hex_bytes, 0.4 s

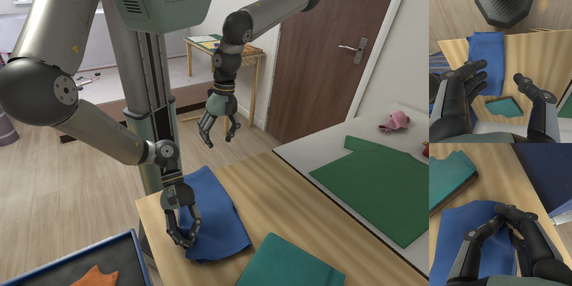R -66 558 339, 29 69 -66, -95 14 -27, 0, tips 0 -2 145, 23 0 145, 0 14 149, -23 -4 144. L 12 413 589, -9 99 -11, 94 12 32, 47, tips 0 33 145, 23 -32 147, 0 -32 147, -23 -32 147. Base. Camera 594, 0 59 81, 100 0 0

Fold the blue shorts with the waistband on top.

8128337EF800800800FFF80076383780083680E80081F81280085B80F8008008008008008009F3800800800800800800800800800800800800800800800
